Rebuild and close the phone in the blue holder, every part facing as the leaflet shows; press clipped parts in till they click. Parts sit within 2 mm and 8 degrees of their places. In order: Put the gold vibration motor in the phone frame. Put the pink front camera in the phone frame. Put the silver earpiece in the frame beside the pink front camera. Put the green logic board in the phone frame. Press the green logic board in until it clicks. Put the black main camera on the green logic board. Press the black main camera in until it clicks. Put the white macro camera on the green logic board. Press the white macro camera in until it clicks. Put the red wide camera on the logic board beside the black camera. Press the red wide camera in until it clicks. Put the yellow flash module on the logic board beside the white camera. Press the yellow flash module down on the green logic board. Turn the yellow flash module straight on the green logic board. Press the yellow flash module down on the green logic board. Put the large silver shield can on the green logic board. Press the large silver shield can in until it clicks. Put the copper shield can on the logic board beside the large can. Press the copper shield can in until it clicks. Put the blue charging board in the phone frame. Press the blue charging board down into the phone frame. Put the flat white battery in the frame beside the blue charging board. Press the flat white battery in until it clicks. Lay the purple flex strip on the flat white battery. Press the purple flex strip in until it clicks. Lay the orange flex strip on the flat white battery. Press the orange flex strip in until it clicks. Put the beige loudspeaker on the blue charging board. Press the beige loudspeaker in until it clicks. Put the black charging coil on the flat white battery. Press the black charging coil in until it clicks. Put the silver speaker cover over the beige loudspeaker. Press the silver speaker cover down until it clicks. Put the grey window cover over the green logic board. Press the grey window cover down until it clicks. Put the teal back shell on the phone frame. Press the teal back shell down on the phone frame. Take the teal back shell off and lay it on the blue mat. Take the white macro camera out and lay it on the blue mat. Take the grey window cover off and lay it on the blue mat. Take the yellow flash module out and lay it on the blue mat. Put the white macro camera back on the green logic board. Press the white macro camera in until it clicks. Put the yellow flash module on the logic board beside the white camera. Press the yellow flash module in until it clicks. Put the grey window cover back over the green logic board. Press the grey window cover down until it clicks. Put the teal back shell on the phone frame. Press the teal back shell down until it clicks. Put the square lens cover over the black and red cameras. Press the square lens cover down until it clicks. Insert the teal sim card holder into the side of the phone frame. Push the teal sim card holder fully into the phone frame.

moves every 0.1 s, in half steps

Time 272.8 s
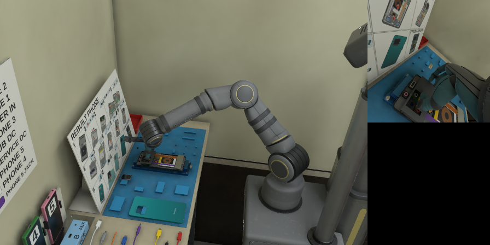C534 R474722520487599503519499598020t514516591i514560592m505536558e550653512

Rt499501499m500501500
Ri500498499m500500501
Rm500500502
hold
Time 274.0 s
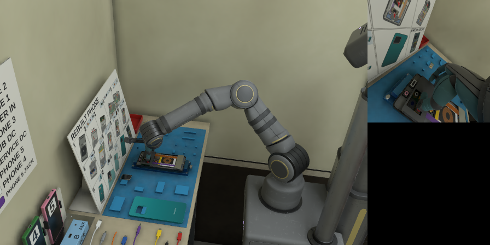C534 R474723520487599503518499598020t514516591i514560592m505537558e550653512

Rt500501500i501496499
Ri501497499
Ri500498500
Rt500500499i499500500
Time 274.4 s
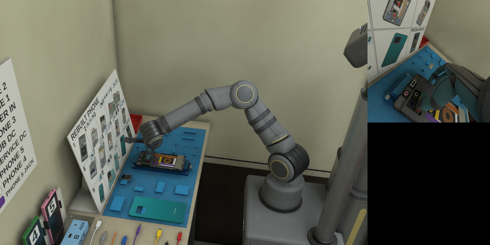C534 R474723520487599503518499598020t514516591i514560592m505536557e550653512

Rt500499500i500501500
Rt500498500i500502500
Rt500497500i500503500
Ri499505500m500500502
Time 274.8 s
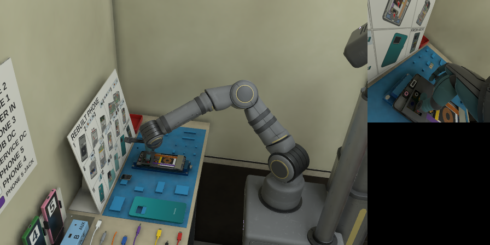C534 R474723521487599503518499598023t513514591i514562592m505536557e550653512

Rm500500504
Ri500502499m500500504
R500498500m500500503
R500494500m500500502
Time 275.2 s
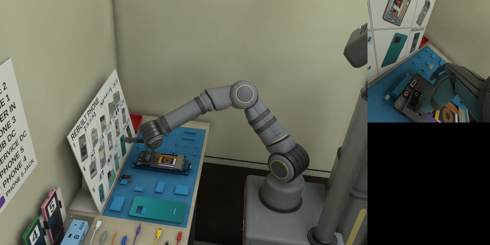C534 R474723520487599503518499598026t514513591i514565591m505536561e550653512

R501490498t500506500i500494500
R500486494496498501500t501512500i501489501
R498486487489498501500i501489501
R497488478485498501500i501495500
